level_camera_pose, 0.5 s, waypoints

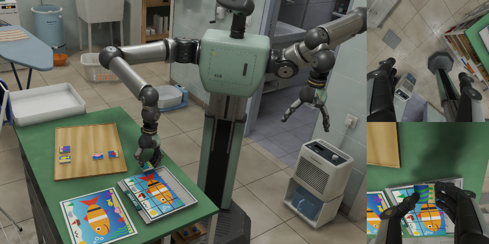R -87 930 1211, -3 100 -9, 89 6 46, 33, tips 0 -26 145, 23 24 146, 0 24 146, -23 24 146. L 492 621 1106, 0 100 0, -98 0 20, 126, tips 0 76 145, 23 -74 147, 0 -74 147, -23 -74 147. Base. Camera 1003, 4 51 86, 100 -7 0
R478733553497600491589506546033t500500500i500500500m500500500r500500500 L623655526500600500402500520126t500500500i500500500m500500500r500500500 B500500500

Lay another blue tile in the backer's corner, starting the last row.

R510733525501599490585505552018t500514496i500493498m500493498r500493498 L623655527500600500402500520126
